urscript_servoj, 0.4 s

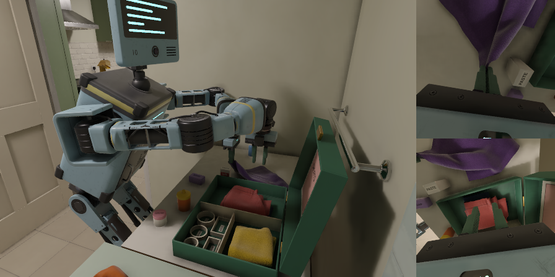R joints 123 7 -90 64 -85 93 -20, 590 -22 972, -1 1 -100, 97 -22 -1, 28. L joints 118 38 -98 110 -92 83 59, 469 152 879, 0 0 -100, -24 -97 0, 3. Torso joints 397. Base. Camera 549 -884 1389, -17 92 -36, 98 18 0
servoj([2.1499, 0.1239, -1.5670, 1.1103, -1.4813, 1.6230, -0.3545]) # right
rq_move(190) # right
servoj([2.0654, 0.6572, -1.7107, 1.9193, -1.6112, 1.4463, 1.0270]) # left
rq_move(248) # left
set_torso([0.397])
set_base([0.000, 0.000, 0.0000])

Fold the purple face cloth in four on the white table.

servoj([2.1013, -0.0558, -1.5902, 0.8783, -1.5137, 1.5773, -0.3817]) # right
rq_move(243) # left
set_base([0.000, 0.000, 0.0003])
